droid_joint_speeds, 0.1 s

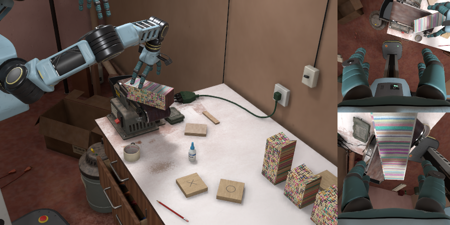R joints -56 145 44 72 -40 76 2, 551 -231 1029, -7 25 -97, -96 -28 0, 112, tips 19 -66 131, 19 66 131, -19 66 131, -19 -66 131. L joints 139 -15 -128 31 -25 109 -49, 475 -31 1266, 0 0 -100, 0 -100 0, 112, tips 19 66 131, 19 -66 131, -19 -66 131, -19 66 131. Torso joints 691. Camera -325 -1314 1762, 57 62 -55, 73 -68 -1

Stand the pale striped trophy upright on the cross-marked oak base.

[-0.09, 0.00, -0.03, 0.11, -0.03, -0.18, 0.03, 0.03, 0.000, 0.040, 0.000, 0.000, -0.040, 0.000, 0.000, -0.040, 0.000, 0.000, 0.040, 0.000, 0.00, 0.00, 0.00, -0.01, 0.00, 0.00, 0.00, 0.00, 0.000, 0.000, 0.000, 0.000, 0.000, 0.000, 0.000, 0.000, 0.000, 0.000, 0.000, 0.000, 0.000]
